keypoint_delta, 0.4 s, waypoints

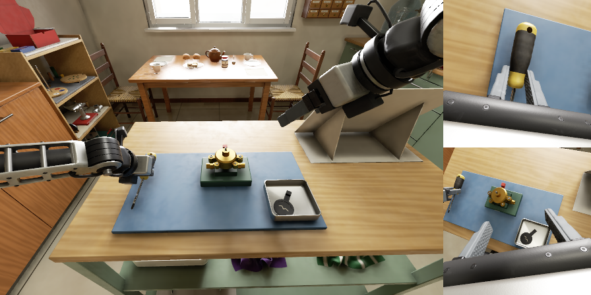R 159 177 312, -31 79 53, 86 0 51, 90. L -241 427 381, -1 85 53, 100 0 1, 27. Base. Head -6 40. Camera 476, 0 65 76, 100 0 0

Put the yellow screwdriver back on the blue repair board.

R500500500 L500518499473501500527501501 B500500500 E500500
